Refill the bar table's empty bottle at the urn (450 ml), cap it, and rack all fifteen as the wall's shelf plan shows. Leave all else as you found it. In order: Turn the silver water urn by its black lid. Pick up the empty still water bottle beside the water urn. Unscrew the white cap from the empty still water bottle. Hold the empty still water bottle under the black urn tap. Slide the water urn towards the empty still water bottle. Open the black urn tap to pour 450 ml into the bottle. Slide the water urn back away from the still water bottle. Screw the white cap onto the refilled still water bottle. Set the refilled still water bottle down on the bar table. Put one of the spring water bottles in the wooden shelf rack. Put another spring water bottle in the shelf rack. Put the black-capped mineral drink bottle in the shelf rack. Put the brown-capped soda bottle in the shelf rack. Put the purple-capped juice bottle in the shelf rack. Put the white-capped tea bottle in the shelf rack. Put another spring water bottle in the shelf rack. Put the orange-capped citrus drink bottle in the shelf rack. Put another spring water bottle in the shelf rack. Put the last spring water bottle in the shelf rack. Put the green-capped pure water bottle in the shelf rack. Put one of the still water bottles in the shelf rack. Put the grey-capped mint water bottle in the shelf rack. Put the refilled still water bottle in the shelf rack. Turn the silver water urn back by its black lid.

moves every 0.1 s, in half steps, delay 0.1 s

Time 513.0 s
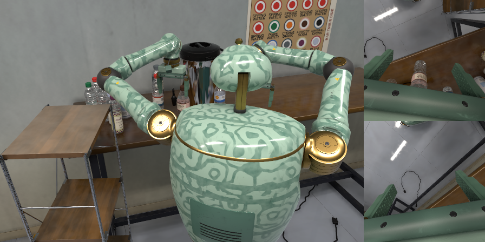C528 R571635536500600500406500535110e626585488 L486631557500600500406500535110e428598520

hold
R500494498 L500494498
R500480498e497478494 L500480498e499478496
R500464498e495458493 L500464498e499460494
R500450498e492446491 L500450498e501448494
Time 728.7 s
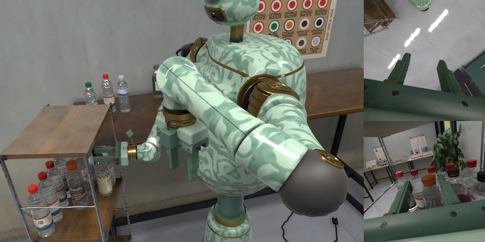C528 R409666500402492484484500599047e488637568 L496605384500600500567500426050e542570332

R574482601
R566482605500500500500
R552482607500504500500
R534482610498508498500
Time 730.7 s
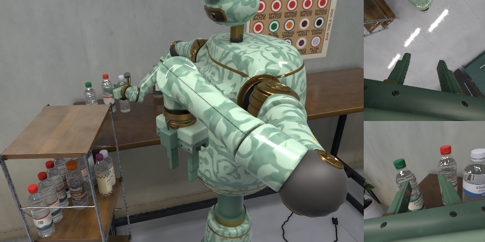C528 R398643626430510571571500570050e493595599 L496605384500600500567500426050e542570332

R479458591484526487500
R487464569486520488500
R493476542489512494500
R497488519
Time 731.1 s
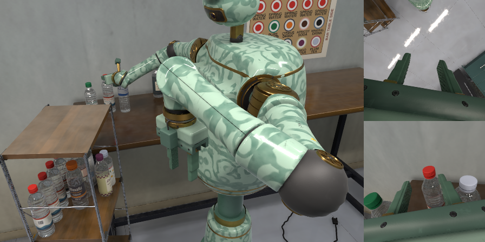C528 R394636642443522580582500558050e491594598 L496605384500600500567500426050e542570332

hold
hold
hold
R490510516
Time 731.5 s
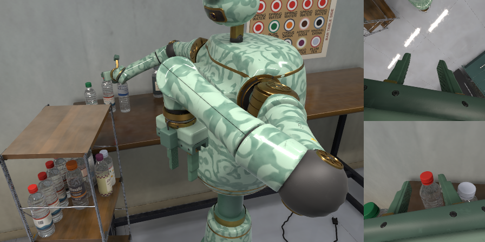C528 R394634645445524580583501556050e491593598 L496605384500600500567500426050e542570332

R481522532
R475528543500500498500
R471528545500500498497
R472522541
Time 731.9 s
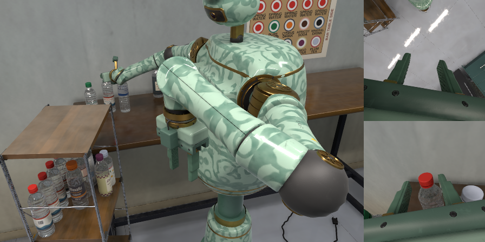C528 R389639652446525580583500556048e485602593 L496605384500600500567500426050e542570332

R479514532
R488506516
hold
hold
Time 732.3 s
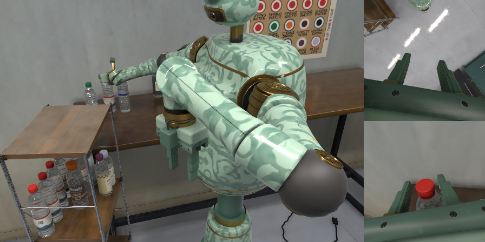C528 R385642657446525580583500556047e479605588 L496605384500600500567500426050e542570332

R502498502500500502473
hold
hold
hold
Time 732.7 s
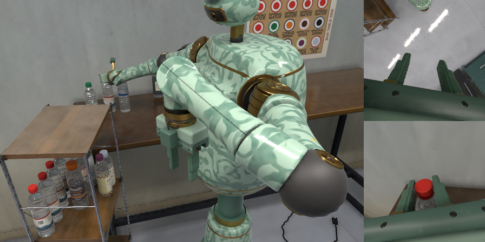C528 R386641658445524580583501556030e480605588 L496605384500600500567500426050e542570332

hold
hold
R503486481502494500500
R507474458502486500500
